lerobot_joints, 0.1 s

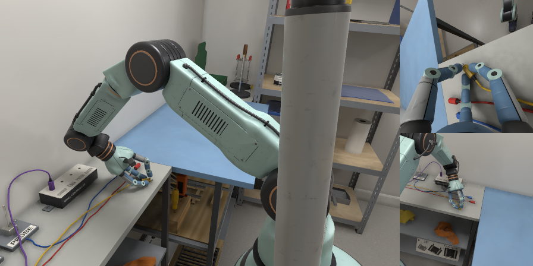R joints -5 47 83 -33 78 -30, 448 -91 19, -43 -56 -71, 43 57 -71, 15, tips 0 -17 146, 14 6 149, -13 6 149. Torso joints 258. Base. Camera -88 482 556, 46 -78 -42, -84 -54 7
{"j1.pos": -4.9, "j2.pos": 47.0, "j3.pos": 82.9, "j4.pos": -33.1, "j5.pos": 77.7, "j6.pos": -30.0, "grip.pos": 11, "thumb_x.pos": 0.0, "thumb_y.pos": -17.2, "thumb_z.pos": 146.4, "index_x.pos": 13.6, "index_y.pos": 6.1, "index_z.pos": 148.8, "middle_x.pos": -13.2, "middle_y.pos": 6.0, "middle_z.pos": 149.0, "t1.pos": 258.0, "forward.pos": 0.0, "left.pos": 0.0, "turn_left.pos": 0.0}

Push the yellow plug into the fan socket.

{"j1.pos": -4.2, "j2.pos": 43.3, "j3.pos": 84.2, "j4.pos": -31.3, "j5.pos": 75.6, "j6.pos": -32.7, "grip.pos": 1, "thumb_x.pos": 0.0, "thumb_y.pos": -17.1, "thumb_z.pos": 146.4, "index_x.pos": 8.6, "index_y.pos": 7.2, "index_z.pos": 147.4, "middle_x.pos": -8.2, "middle_y.pos": 8.0, "middle_z.pos": 147.8, "t1.pos": 258.0, "forward.pos": 0.0, "left.pos": 0.0, "turn_left.pos": 0.0}
